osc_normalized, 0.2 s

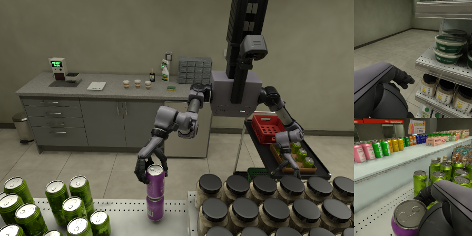R 770 -413 1461, 53 30 -79, 50 -87 0, 57, tips 15 11 124, 24 82 126, 5 84 125, -12 43 56, -28 40 51. L 426 254 1136, 41 -38 -83, -67 -74 1, 96, tips 15 12 123, 26 -105 124, 5 -106 125, -16 -106 122, -40 -102 103. Base. Camera 1357 -347 2060, -85 0 -52, -2 100 4

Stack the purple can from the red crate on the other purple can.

[0.000, 0.001, -0.015, 0.000, 0.000, 0.000, 0.12, 0.000, 0.000, 0.000, 0.000, 0.000, 0.000, 0.000, 0.000, 0.000, 0.000, 0.000, 0.000, 0.000, 0.000, 0.000, 0.000, 0.000, 0.000, 0.000, 0.000, 0.000, -1.00, 0.000, 0.000, 0.000, 0.000, 0.000, 0.000, 0.000, 0.000, 0.000, 0.000, 0.000, 0.000, 0.000, 0.000, 0.000, 0.000, 0.000, 0.000]
